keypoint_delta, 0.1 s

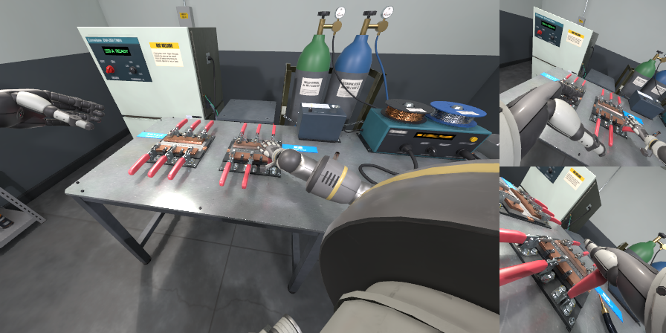R 75 429 548, -9 91 40, -20 -41 89, 24, tips 46 87 63, 22 117 85, 3 129 85, -15 121 82, -34 104 70. L -298 130 303, 78 52 36, 45 -6 -89, 81, tips 13 10 103, 18 -89 104, 3 -89 105, -11 -90 102, -24 -88 86. Head -36 40. Camera 542, 0 64 77, 100 0 0

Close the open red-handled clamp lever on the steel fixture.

R498521483498497510498494508i501503496m501500500r500500500l500501500 L500500500
